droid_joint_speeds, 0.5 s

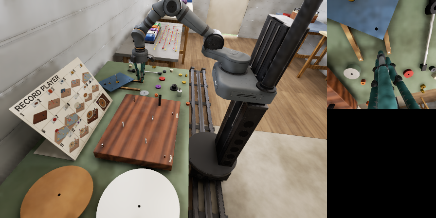R joints 36 -35 50 89 -12 48 -43, 609 -93 46, -1 1 -100, 49 -87 -1, 19. Torso joints 743. Base. Camera 370 889 651, 5 -75 -66, -99 -12 6

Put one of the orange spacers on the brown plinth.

[-0.16, -0.29, -0.25, 0.22, -0.01, 0.04, 0.60, 1.00, -0.001, 0.000, 0.000, -0.002]
